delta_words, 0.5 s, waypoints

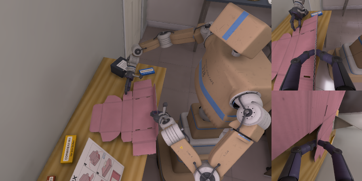R -55 1025 837, -19 48 -86, -16 -88 -45, 0, tips 0 -5 144, 0 8 145. L 127 931 621, -12 64 76, 99 12 6, 0, tips 0 3 143, 0 -9 145. Base. Camera 1067, 0 77 64, 100 -1 0

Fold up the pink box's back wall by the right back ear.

R left 1 down 4 near 1 tipaway 3 ccw 1 tipleft 3t500528481i500458468 L right 8 down 25 away 2 ccw 1 tipleft 5t500473481i500541470 B500500500
